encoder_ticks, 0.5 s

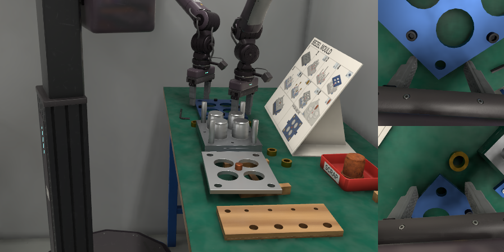R joints 90 11 -128 85 -53 3 50, 465 -58 23, 0 -1 -100, -91 -42 1, 75. L joints 84 32 -119 102 -59 -12 94, 406 135 22, -1 1 -100, -90 -44 0, 74. Torso joints 773. Base. Camera -295 -1177 488, 42 83 -36, 90 -44 4
3075,2173,596,3017,1446,2081,2618,75,3004,2408,689,3205,1374,1917,3120,74,773,0,0,2048

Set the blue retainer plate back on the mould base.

3171,2212,649,3112,1400,2137,2652,69,3099,2448,739,3307,1311,1968,3178,69,774,0,0,2048
